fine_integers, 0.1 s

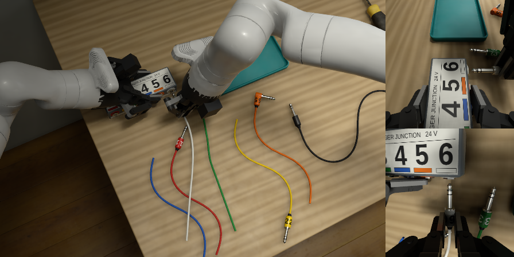R 635 45 41, 7 26 -96, 6 -96 -26, 11. L 712 102 36, 5 -77 -64, -100 -6 0, 53. Camera 336 185 885, 28 -16 -95, -38 -93 4
63454,4547,4146,-28743,-754,-1168,1118,71233,10186,3589,17576,-16570,8246,5260

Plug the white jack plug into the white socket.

63723,4641,4146,-28744,-759,-1167,0,71223,10191,3580,17585,-16566,8241,4279
